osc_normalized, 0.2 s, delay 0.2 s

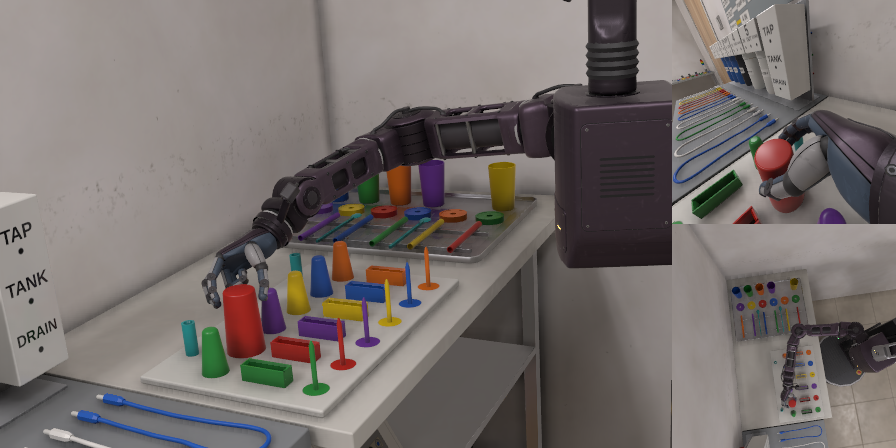R 582 37 95, -14 76 -63, 98 18 0, 54, tips 13 4 105, 20 71 106, 6 71 106, -8 36 47, -18 35 43. Base. Camera 226 1197 555, 16 -94 -29, -99 -14 -9

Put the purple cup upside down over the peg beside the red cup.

[-0.082, -0.249, 0.063, -0.144, -0.026, 0.000, -0.86, 0.000, 0.000, 0.000, 0.000, 0.000, 0.000, 0.000, 0.000, 0.000, 0.000, 0.001, -0.006, 0.006, -0.004, 0.020, 0.000, 0.000, 0.000]
